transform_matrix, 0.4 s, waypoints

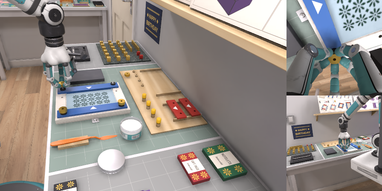R 398 65 51, 0 0 -100, -100 5 0, 20, tips 0 -18 145, 17 -7 146, 12 14 146, -9 15 146, -17 -4 146. Base. Camera 230 -668 462, 51 66 -55, 81 -58 6
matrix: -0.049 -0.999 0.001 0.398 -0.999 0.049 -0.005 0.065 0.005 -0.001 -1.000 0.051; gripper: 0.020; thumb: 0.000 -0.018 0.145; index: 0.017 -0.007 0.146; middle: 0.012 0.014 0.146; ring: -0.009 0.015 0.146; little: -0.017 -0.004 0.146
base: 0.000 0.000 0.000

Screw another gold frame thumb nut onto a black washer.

matrix: -0.052 -0.999 0.001 0.398 -0.999 0.052 -0.004 0.064 0.004 -0.001 -1.000 0.050; gripper: 0.005; thumb: 0.000 -0.007 0.140; index: 0.002 -0.001 0.137; middle: 0.001 0.002 0.137; ring: -0.001 0.003 0.138; little: -0.001 -0.002 0.138
